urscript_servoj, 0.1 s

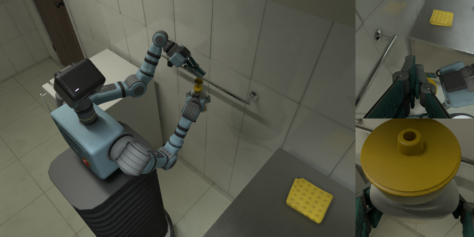R joints 30 -9 117 18 -90 -20, 540 -76 244, 77 45 -46, 50 -86 0, 78. L joints 74 -19 72 35 -108 -30, 530 -84 394, 27 -73 -63, -94 -35 -1, 0. Torso joints 444. Camera -202 -699 1182, 45 48 -75, 69 -72 -5
servoj([0.5255, -0.1633, 2.0424, 0.3189, -1.5703, -0.3416]) # right
rq_move(90) # right
servoj([1.2996, -0.3305, 1.2515, 0.6114, -1.8776, -0.5246]) # left
rq_move(255) # left
set_torso([0.444])

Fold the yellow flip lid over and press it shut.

servoj([0.5379, -0.1601, 2.0573, 0.3239, -1.5891, -0.3312]) # right
rq_move(111) # right
servoj([1.2681, -0.3382, 1.2628, 0.5939, -1.8861, -0.5404]) # left
